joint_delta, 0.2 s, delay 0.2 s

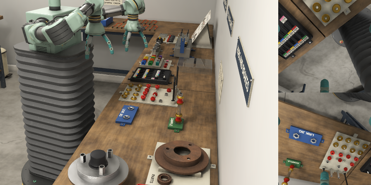R joints 103 38 -71 125 -113 132 134, 355 -148 300, 0 0 -100, 0 100 0, 142, tips 0 -82 147, 71 41 147, -71 41 147. L joints 101 41 -81 117 -119 126 -56, 417 176 258, 0 0 -100, 0 -100 0, 142, tips 0 82 147, 71 -41 147, -71 -41 147. Torso joints 407. Base. Camera 1119 -1524 776, -33 85 -40, 93 37 3

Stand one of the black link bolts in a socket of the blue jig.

R501490503501501502510500 L500510502507501499498500 B524395458
